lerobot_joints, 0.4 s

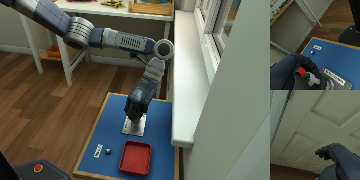R joints 1 34 -9 104 0 -101 8, 534 -161 1025, 0 0 -100, 100 0 0, 96, tips 15 -12 123, 21 106 124, 4 106 125, -13 107 122, -28 104 102. L joints 56 49 -55 49 72 -100 -115, 449 375 830, 0 0 -100, 14 99 0, 39, tips 14 -19 124, 24 -73 125, 6 -74 125, -10 -40 63, -21 -40 57. Torso joints 639. Base. Camera 674 -67 1325, -37 69 -62, 87 49 3
{"right_j1.pos": 1.3, "right_j2.pos": 34.1, "right_j3.pos": -8.6, "right_j4.pos": 103.7, "right_j5.pos": 0.3, "right_j6.pos": -100.6, "right_j7.pos": 7.6, "right_grip.pos": 100, "right_thumb_x.pos": 14.9, "right_thumb_y.pos": -12.0, "right_thumb_z.pos": 123.1, "right_index_x.pos": 21.1, "right_index_y.pos": 105.6, "right_index_z.pos": 124.2, "right_middle_x.pos": 3.9, "right_middle_y.pos": 106.3, "right_middle_z.pos": 125.3, "right_ring_x.pos": -12.5, "right_ring_y.pos": 106.7, "right_ring_z.pos": 121.6, "right_little_x.pos": -28.2, "right_little_y.pos": 104.3, "right_little_z.pos": 102.2, "left_j1.pos": 56.3, "left_j2.pos": 49.3, "left_j3.pos": -54.9, "left_j4.pos": 48.6, "left_j5.pos": 71.8, "left_j6.pos": -100.4, "left_j7.pos": -114.9, "left_grip.pos": 41, "left_thumb_x.pos": 13.9, "left_thumb_y.pos": -19.0, "left_thumb_z.pos": 124.0, "left_index_x.pos": 23.7, "left_index_y.pos": -72.9, "left_index_z.pos": 125.0, "left_middle_x.pos": 6.3, "left_middle_y.pos": -73.6, "left_middle_z.pos": 124.7, "left_ring_x.pos": -9.8, "left_ring_y.pos": -40.0, "left_ring_z.pos": 63.2, "left_little_x.pos": -21.0, "left_little_y.pos": -39.9, "left_little_z.pos": 56.5, "t1.pos": 639.1, "forward.pos": 0.0, "left.pos": 0.0, "turn_left.pos": 0.0}

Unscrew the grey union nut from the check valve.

{"right_j1.pos": 1.3, "right_j2.pos": 34.1, "right_j3.pos": -8.6, "right_j4.pos": 103.6, "right_j5.pos": 0.4, "right_j6.pos": -100.6, "right_j7.pos": 7.6, "right_grip.pos": 100, "right_thumb_x.pos": 14.9, "right_thumb_y.pos": -12.0, "right_thumb_z.pos": 123.1, "right_index_x.pos": 21.1, "right_index_y.pos": 105.6, "right_index_z.pos": 124.3, "right_middle_x.pos": 3.9, "right_middle_y.pos": 106.3, "right_middle_z.pos": 125.3, "right_ring_x.pos": -12.6, "right_ring_y.pos": 106.7, "right_ring_z.pos": 121.6, "right_little_x.pos": -28.2, "right_little_y.pos": 104.3, "right_little_z.pos": 102.2, "left_j1.pos": 72.8, "left_j2.pos": 30.6, "left_j3.pos": -50.5, "left_j4.pos": 74.8, "left_j5.pos": 58.5, "left_j6.pos": -83.3, "left_j7.pos": -72.9, "left_grip.pos": 25, "left_thumb_x.pos": 18.1, "left_thumb_y.pos": -34.0, "left_thumb_z.pos": 121.5, "left_index_x.pos": 22.5, "left_index_y.pos": -64.9, "left_index_z.pos": 124.1, "left_middle_x.pos": 5.5, "left_middle_y.pos": -66.7, "left_middle_z.pos": 123.2, "left_ring_x.pos": -9.8, "left_ring_y.pos": -40.1, "left_ring_z.pos": 59.3, "left_little_x.pos": -21.1, "left_little_y.pos": -40.5, "left_little_z.pos": 53.3, "t1.pos": 639.0, "forward.pos": 0.0, "left.pos": 0.0, "turn_left.pos": 0.0}
